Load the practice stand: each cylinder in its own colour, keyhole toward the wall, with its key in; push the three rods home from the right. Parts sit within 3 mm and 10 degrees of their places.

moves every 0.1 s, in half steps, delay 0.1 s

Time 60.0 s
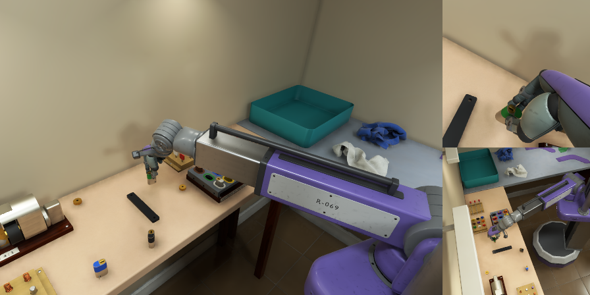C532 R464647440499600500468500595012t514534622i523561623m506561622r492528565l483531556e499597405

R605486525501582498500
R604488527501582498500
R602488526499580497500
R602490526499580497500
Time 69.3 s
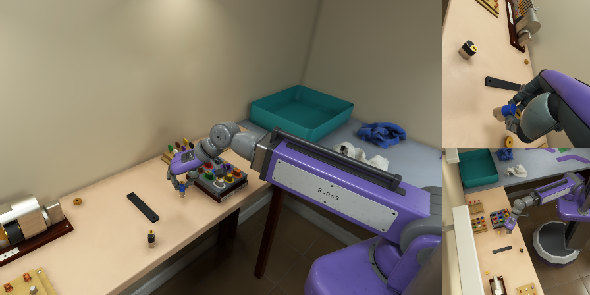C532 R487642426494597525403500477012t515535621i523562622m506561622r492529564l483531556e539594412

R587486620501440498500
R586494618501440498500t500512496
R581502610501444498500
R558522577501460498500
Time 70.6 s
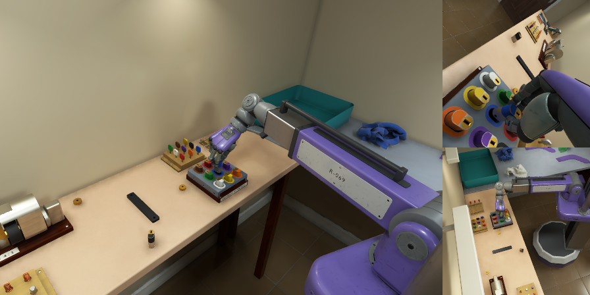C532 R511646458481597518430500428012t515534621i523562622m506561622r492529564l483531556e551597451

hold
hold
hold
R504500502497500505500
R507504504493498508500
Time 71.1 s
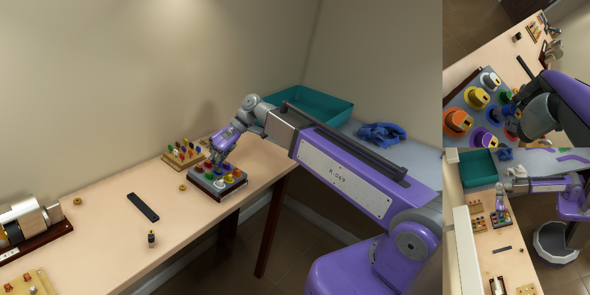C532 R511646458480596518430499428012t515534621i523562622m506561622r492529564l483531556e551597451

R507510504
R504514500
R503520499
R503522499
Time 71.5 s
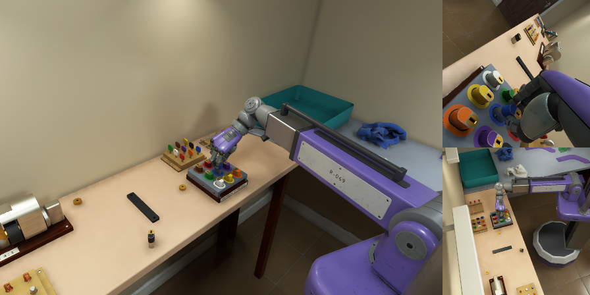C532 R511649459478596515431496428012t515534621i523562622m506561622r492529564l483531556e552601452

R503520499
R503516499
hold
R503502499
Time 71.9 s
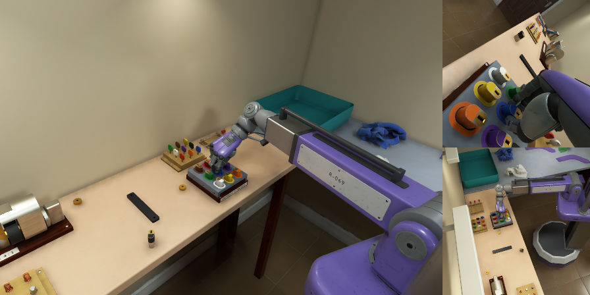C532 R511653459478596515431496428012t515534621i523562622m506561622r492529564l483531556e552604452

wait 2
R501498498t500506498i500497499m500496498
R501500498t500499500i500499500m500499500r500499500
Ri500501500m500501500r500500501
Rm500501500r500500499
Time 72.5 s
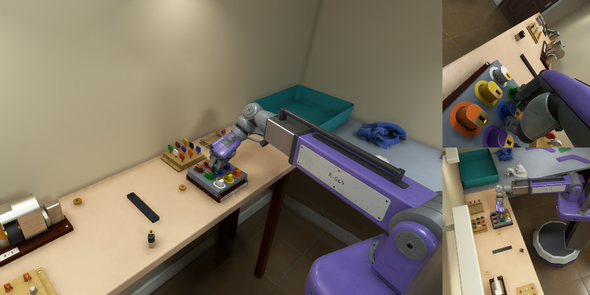C532 R511654459478596515431496428015t515533622i523562623m506562623r492528565l483531557e552604452

Rt500499500i500502500m500501500r500500499
R503494499m500501500r500500499
R503472499t500495500i500505500m500506500r500500501l500500501
R498452492500504500500t500494500i500505500r499501506l499500502
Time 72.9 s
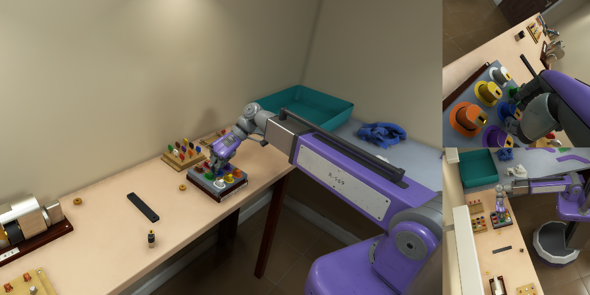C532 R511652459478596515431496428018t515531622i523565623m506564623r493529565l483531557e552603452

R476452457498512499500l499500508
R454464418499522497500l500499508
R437486390499528497500r500502508l500501509
R433502384499530497500l500501506
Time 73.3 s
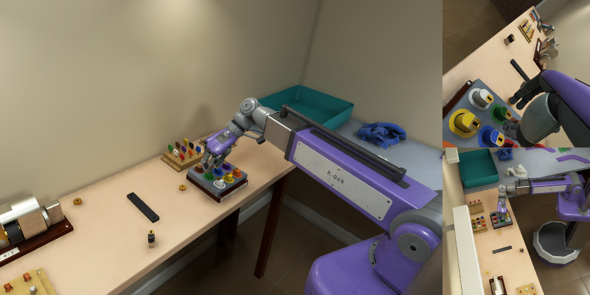C532 R503645445482597518422497438027t515526622i523569623m506569623r492530573l483530564e547597437

R431512380497532496500r500501503l500502505
R430514382496532498500r499501502
R429514379496532498500l500501502
R431514380496530498500l500501502
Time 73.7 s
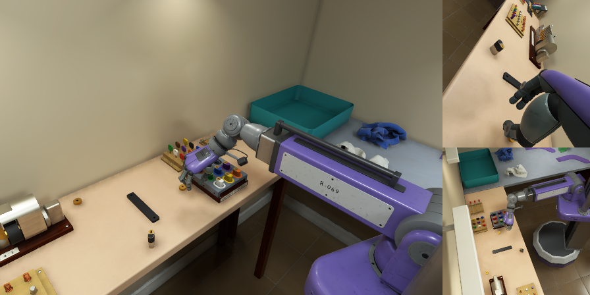C532 R489648422489598519410499456028t515526622i523569623m506569623r491532578l482532569e537599412

R429514379496532498500
R430516382496532498500
R431516385496530500500l500500501
R437514393496528500500
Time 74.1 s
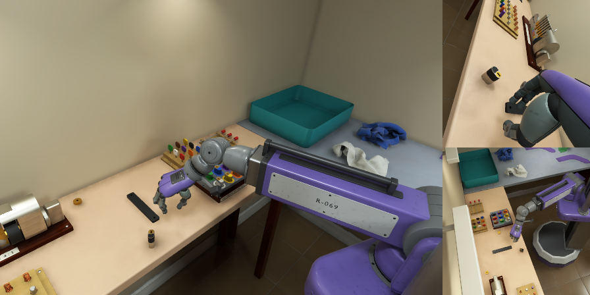C532 R473652395496598518402500479028t515526622i523569623m506569623r491532578l482532570e526601389

R451510414497522501500
R466506441497516501500
R482502470
hold
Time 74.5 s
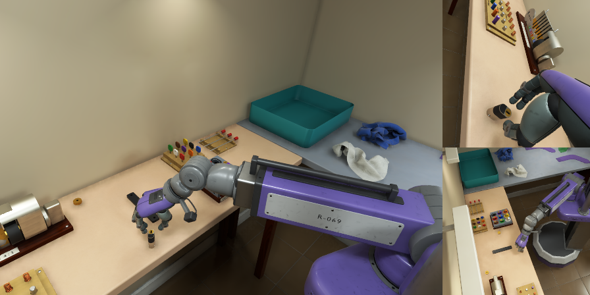C532 R466653385498598517401500489028t515526622i523569623m506569623r491532578l482532570e519602376

hold
hold
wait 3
R504500502
hold
